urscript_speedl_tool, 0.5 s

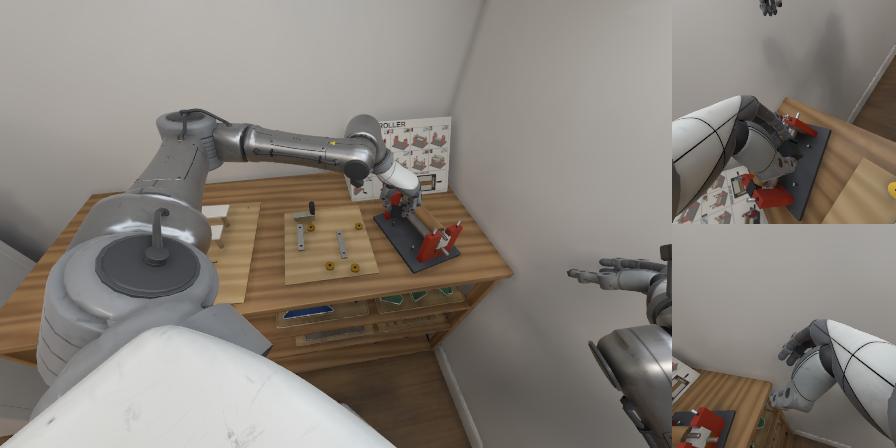R 465 381 240, -11 70 70, 99 1 15, 50, tips 13 18 134, 25 84 135, 6 84 136, -11 84 132. L 165 464 485, 4 99 17, -97 0 23, 24, tips 15 -31 134, 26 -70 136, 6 -72 135, -11 -65 131. Base. Head 36 47. Camera 689, 0 73 68, 100 0 0

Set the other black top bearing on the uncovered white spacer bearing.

speedl(in_tool([0.000, 0.000, -0.001, 0.00, 0.00, 0.00]), a=5) # right
rq_move(133) # right
set_thumb([0.000, 0.000, 0.000]) # right
set_index([0.000, 0.000, 0.000]) # right
set_middle([0.000, 0.000, 0.000]) # right
set_ring([0.000, 0.000, 0.000]) # right
speedl(in_tool([-0.032, -0.159, 0.010, 0.17, 0.00, 1.08]), a=5) # left
rq_move(233) # left
set_thumb([0.000, 0.000, 0.000]) # left
set_index([-0.002, 0.002, -0.002]) # left
set_middle([0.000, 0.000, 0.000]) # left
set_ring([0.000, 0.000, 0.000]) # left
set_base([0.000, 0.000, 0.000])
set_head([0.00, 0.00])
